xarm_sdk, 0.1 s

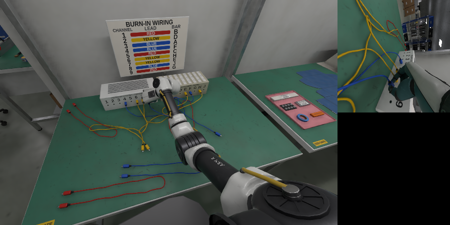R 698 -200 873, 59 -10 -80, 17 99 0, 0, tips 16 37 123, 16 59 124, 7 45 63, -10 43 56, -22 42 51. Base. Head -25 44. Camera 89 -38 1435, 62 -30 -73, -42 -91 2
arm.set_servo_cartesian([697.6, -200.1, 873.2, -179.9, 37.0, 170.5])
arm.set_gripper_position(0)
arm.move_thumb(15.6, 37.2, 123.0)
arm.move_index(16.1, 59.1, 124.3)
arm.move_middle(6.6, 44.9, 62.9)
arm.move_ring(-9.8, 42.7, 56.0)
arm.move_little(-21.7, 41.5, 51.3)
base.move(0.0, 0.0, 0.0)
head.move(-25.0, 44.1)

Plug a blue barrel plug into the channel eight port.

arm.set_servo_cartesian([701.4, -201.7, 873.3, -180.0, 37.0, 173.5])
arm.move_thumb(17.8, 58.0, 114.0)
arm.move_index(19.7, 38.6, 115.6)
arm.move_middle(6.5, 45.0, 62.9)
arm.move_ring(-10.1, 42.7, 55.8)
arm.move_little(-21.3, 41.5, 51.4)
base.move(0.0, 0.1, 0.0)
head.move(-24.9, 44.1)
